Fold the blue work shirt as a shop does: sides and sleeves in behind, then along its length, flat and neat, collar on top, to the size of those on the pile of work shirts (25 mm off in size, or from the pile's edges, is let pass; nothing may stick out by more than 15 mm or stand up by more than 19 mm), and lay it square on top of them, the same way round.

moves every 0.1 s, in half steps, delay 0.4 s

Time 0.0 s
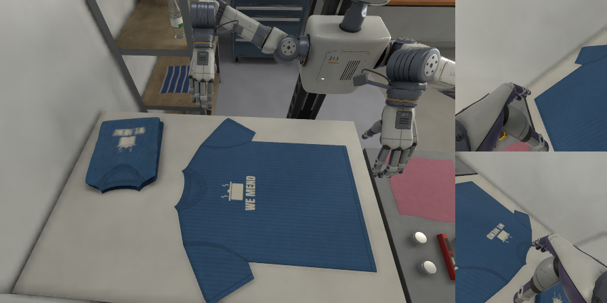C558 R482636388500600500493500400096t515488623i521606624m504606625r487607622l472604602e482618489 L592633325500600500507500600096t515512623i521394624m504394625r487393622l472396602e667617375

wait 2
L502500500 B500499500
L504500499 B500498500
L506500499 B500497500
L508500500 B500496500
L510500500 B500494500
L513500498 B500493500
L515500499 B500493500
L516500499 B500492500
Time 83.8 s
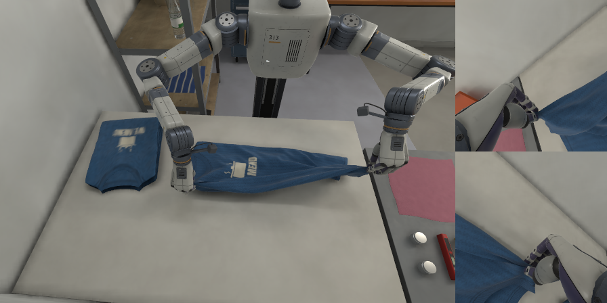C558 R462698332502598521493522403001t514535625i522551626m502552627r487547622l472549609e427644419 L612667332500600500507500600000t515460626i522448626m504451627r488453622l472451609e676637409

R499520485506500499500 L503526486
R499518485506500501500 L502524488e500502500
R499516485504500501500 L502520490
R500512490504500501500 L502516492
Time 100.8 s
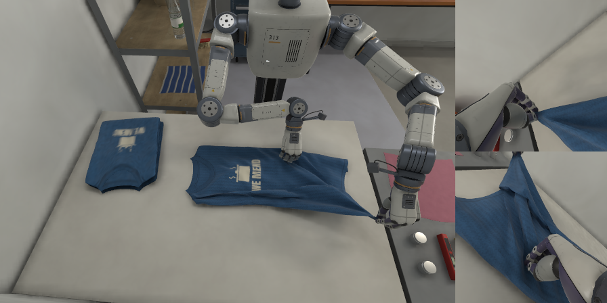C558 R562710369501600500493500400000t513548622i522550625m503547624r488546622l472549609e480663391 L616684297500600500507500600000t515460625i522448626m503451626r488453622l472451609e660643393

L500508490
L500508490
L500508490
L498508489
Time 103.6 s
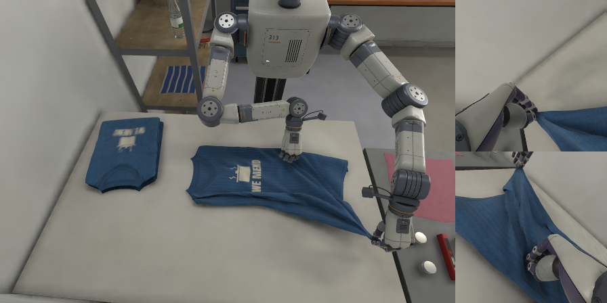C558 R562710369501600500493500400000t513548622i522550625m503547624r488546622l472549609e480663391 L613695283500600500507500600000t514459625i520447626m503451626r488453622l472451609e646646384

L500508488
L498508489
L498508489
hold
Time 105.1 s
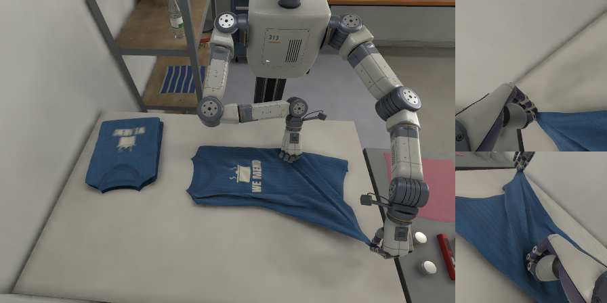C558 R562710368501600500493500400000t513548622i522550625m503547624r488547622l472549609e480663391 L612698279500600500507500600000t514459625i520448626m503451626r488453622l472451609e639647382

L499504516
hold
L500502502
hold
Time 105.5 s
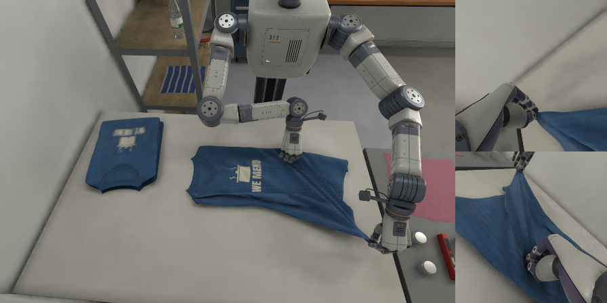C558 R562710368501600500493500400000t513548622i522550625m503547624r488546622l472549609e480663391 L612698282500600499507501600000t515458625i522448626m504452626r488453622l472451609e643648384

hold
R500500500500500500500t507529482i497480490
R498490500t506524486i498484492m501495496r499504500l499503501
R496482501502500502500t503501498i499502499m500510500r499515502l498514502
R494468501t502476503i501518501m500525502r499523501l499526501
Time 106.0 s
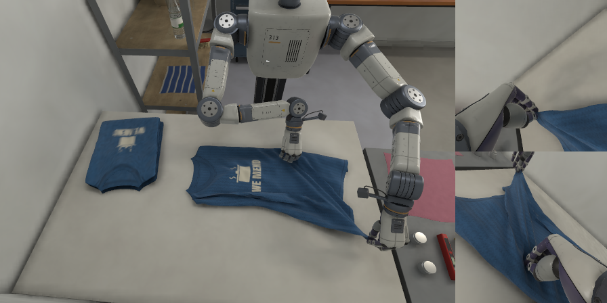C558 R562710368501600500493500400000t513548622i522550625m503547624r488546622l472549609e480663391 L612698284500600500507500600000t515458625i522448626m504452626r488453622l472451609e646648385

R492456500t502468504i500523501m500523502r500522500l502526499
R488454498t501472503i500518500m501518500r501513499
R484458497i499512499m501509499r501510499 L500500500
R479464494i500505499e483474494
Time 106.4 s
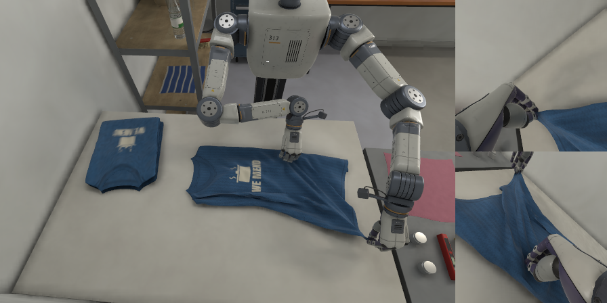C558 R561706369500600500493500400000t514543621i521556625m503559625r487561623l470564611e480661390 L612698284500600500507500600000t515458625i522448626m504452626r488453622l472451609e646648385

R473468492t500499500
R464470489
R452472484
R442472482
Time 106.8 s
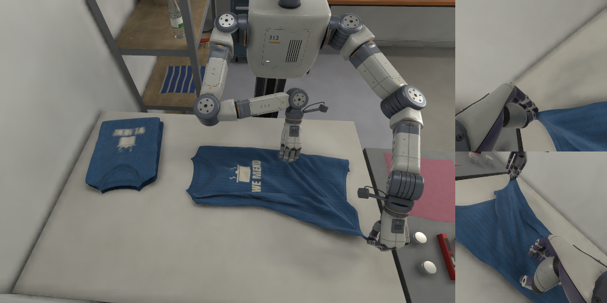C558 R558696368500600500493500400046t515516625i521577625m504577625r488577622l473580610e477657389 L612698284500600500507500600000t515458625i522448626m504452626r488453622l472451609e646648385

R433472478
R425474477
R418476473e420474533
R412480472e421472539
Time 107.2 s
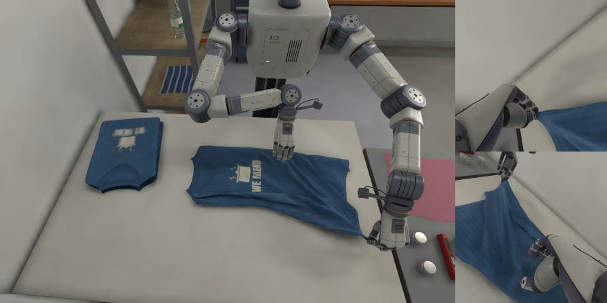C558 R550691365500600500493500400046t515516625i521577625m504578625r488578622l473580610e470654389 L612698284500600500507500600000t515458625i522448626m504452626r488453622l472451609e646648385

R408484469e419476547
R410488471
R412490472
R415494475
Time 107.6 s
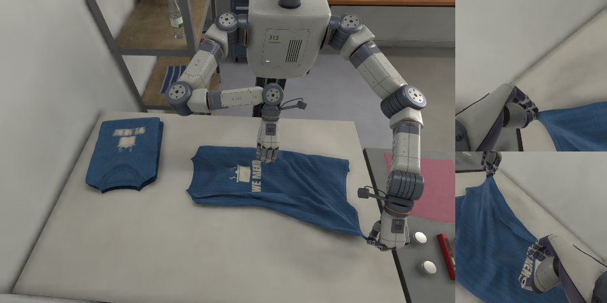C558 R531685359500600500493500400046t515516625i521577625m504578625r488578622l473580610e450648397 L612698284500600500507500600000t515458625i522448626m504452626r488453622l472451609e646648385

R421498476
R423500476
R425500477
R425500477e462486545
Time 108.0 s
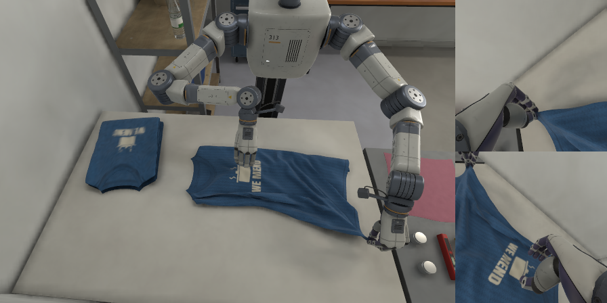C558 R512682353500600500493500400046t515516625i521577625m504578625r488578622l473580610e436644408 L612698284500600500507500600000t515458625i522448626m504452626r488453622l472451609e646648385

R427502479e467482542
R431500480
R433500480
R436500483
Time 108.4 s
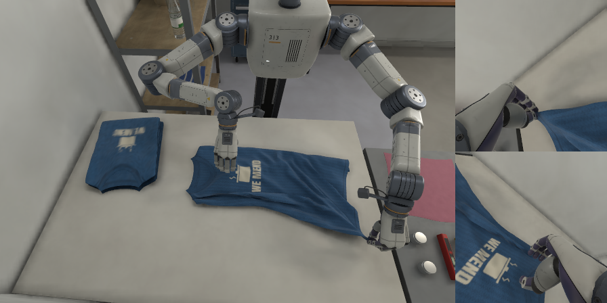C558 R497682349500600501493501400046t515516625i521577625m504578625r488578622l473580610e429643416 L612698284500600500507500600000t515458625i522448626m504452626r488453622l472451609e646648385

R436500483
R442500484
R448500485
R454500487
